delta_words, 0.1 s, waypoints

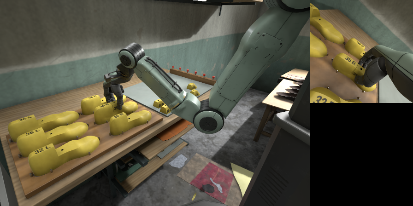R -169 365 648, 3 100 0, -70 2 72, 35, tips 19 27 149, 30 80 150, 8 82 150, -13 51 68. Base. Camera 444, 1 48 88, 100 -2 0

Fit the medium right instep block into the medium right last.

R right 0 open 1t500500500i500501500m500501500r500499501 B500500500
